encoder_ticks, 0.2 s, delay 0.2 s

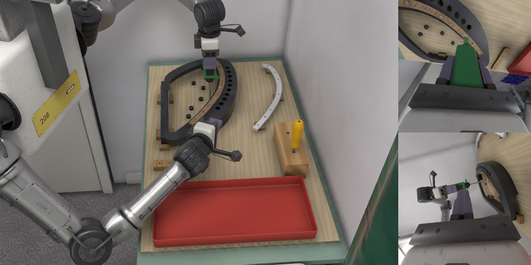R joints 35 5 -52 96 78 -41 48, 458 184 213, 6 99 -14, -1 -14 -99, 0. L joints 67 86 -67 126 88 -91 62, 365 421 256, 0 0 -100, 37 -93 0, 42. Torso joints 359. Base. Camera 738 -718 1084, -25 68 -69, 95 33 -2
2445,2107,1456,3137,2937,1583,2594,0,2807,3027,1283,3484,3055,1018,2749,42,359,0,0,2048

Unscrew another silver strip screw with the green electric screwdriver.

2444,2107,1456,3138,2937,1583,2594,1,2785,3026,1269,3484,3033,1046,2749,32,359,0,0,2048
